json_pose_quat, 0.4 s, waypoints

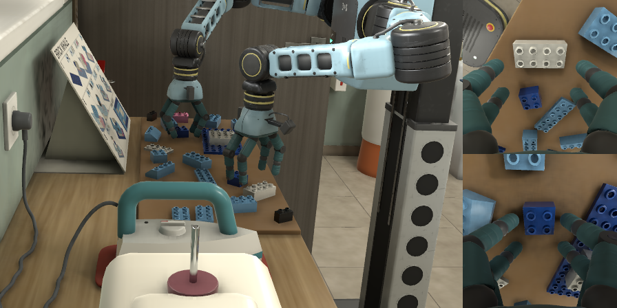R 483 -51 31, 0 0 -100, -97 -24 0, 43, tips 19 -30 131, 19 30 131, -19 30 131, -19 -30 131. L 362 317 58, 0 -1 -100, 79 61 0, 76, tips 18 46 131, 19 -46 131, -19 -46 131, -19 46 131. Base. Camera 583 1559 506, -13 -94 -31, -99 12 6
{"right": {"position": [0.483, -0.051, 0.031], "rotation": [0.002, 0.787, -0.617, 0.001], "gripper": 0.043, "thumb": [0.019, -0.030, 0.131], "index": [0.019, 0.030, 0.131], "middle": [-0.019, 0.030, 0.131], "ring": [-0.019, -0.030, 0.131]}, "left": {"position": [0.362, 0.317, 0.058], "rotation": [0.002, 0.441, 0.897, -0.003], "gripper": 0.076, "thumb": [0.018, 0.046, 0.131], "index": [0.019, -0.046, 0.131], "middle": [-0.019, -0.046, 0.131], "ring": [-0.019, 0.046, 0.131]}, "base": [0.000, 0.000, 0.000]}

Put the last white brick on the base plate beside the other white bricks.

{"right": {"rotation": [0.001, 0.787, -0.617, 0.000], "gripper": 0.013, "thumb": [0.019, -0.017, 0.130], "index": [0.019, 0.015, 0.129], "middle": [-0.019, 0.015, 0.129], "ring": [-0.019, -0.015, 0.129]}, "left": {"position": [0.363, 0.317, 0.058], "middle": [-0.019, -0.045, 0.131]}}
